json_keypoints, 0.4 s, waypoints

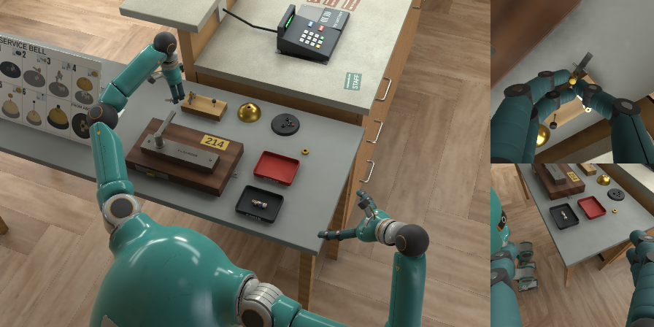R 344 -323 271, 28 78 -56, 96 -26 11, 126, tips 0 -75 146, 12 74 147, -12 74 147. L 590 413 108, 1 0 -100, 54 84 0, 0, tips 0 9 145, 12 -10 147, -12 -2 144. Base. Camera -439 -595 1520, 50 36 -79, 53 -84 -5
{"right": {"points": [310.5, -416.8, 337.8, 273.6, -303.9, 262.8, 413.8, -341.7, 279.4], "thumb": [0.0, -74.9, 145.6], "index": [11.5, 73.6, 146.7], "middle": [-11.5, 73.6, 146.7]}, "left": {"points": [589.4, 413.1, 227.7, 595.7, 421.5, 107.7, 585.0, 404.6, 107.6], "thumb": [0.0, 8.9, 144.8], "index": [11.5, -10.0, 147.1], "middle": [-11.5, -2.5, 144.2]}, "base": [0.0, 0.0, 0.000]}

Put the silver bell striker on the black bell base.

{"right": {"points": [310.4, -416.9, 337.8, 273.6, -303.9, 262.8, 413.8, -341.8, 279.4]}, "left": {"points": [589.4, 413.0, 227.4, 595.7, 421.4, 107.5, 585.0, 404.5, 107.4], "thumb": [0.0, 2.8, 142.4], "index": [11.5, -0.1, 143.2], "middle": [-11.5, -1.4, 143.7]}, "base": [0.0, -1.1, -0.104]}
